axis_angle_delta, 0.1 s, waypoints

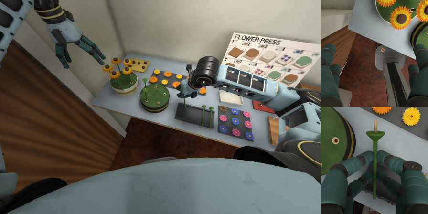R 440 -177 112, 35 6 -93, 3 -100 -5, 1, tips 19 -8 131, 19 10 132, -19 10 132, -19 -9 132. L 530 233 280, 0 0 -100, 0 -100 0, 112, tips 19 66 131, 19 -66 131, -19 -66 131, -19 66 131. Base. Camera 120 -10 551, 50 -7 -86, -14 -99 0

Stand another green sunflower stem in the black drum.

right position: 2.4 2.7 2.0; rotation: -0.02 -0.66 0.75 12.9; gripper: 0.0; thumb: 0.0 0.5 -0.2; index: 0.0 -0.7 -0.3; middle: 0.0 -0.5 -0.2; ring: 0.0 0.5 -0.2
left position: 0.0 0.0 0.0; rotation: -0.56 -0.83 -0.07 0.1
base: 0.0 0.0 0.0
